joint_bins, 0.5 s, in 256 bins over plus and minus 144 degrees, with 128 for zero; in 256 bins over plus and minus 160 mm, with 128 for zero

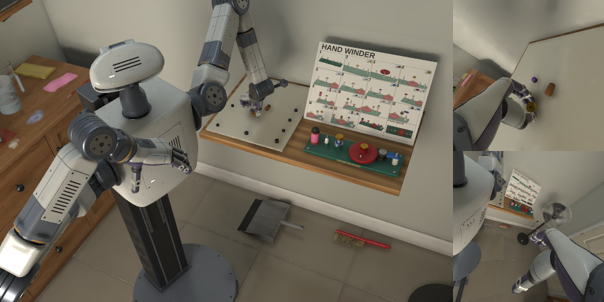R joints -66 130 126 118 -48 89 -172, 299 -118 458, -1 0 -100, 18 98 0, 96, tips 15 -12 123, 21 106 124, 4 106 125, -13 107 122, -28 104 102. L joints 38 132 -113 132 58 -57 172, -50 553 25, 0 0 -100, 93 -38 0, 18, tips 16 -29 124, 24 -63 126, 6 -63 125, -10 -40 60, -21 -40 54. Torso joints 694. Base. Camera 935 -439 1186, -55 46 -70, 70 71 -9

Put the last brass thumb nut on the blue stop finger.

128 128 128 128 128 128 128 255 128 128 128 128 128 128 128 128 128 128 128 128 128 128 128 126 130 133 129 133 127 124 10 128 128 128 128 128 128 128 128 128 127 127 126 128 127 126 128 128 128 128
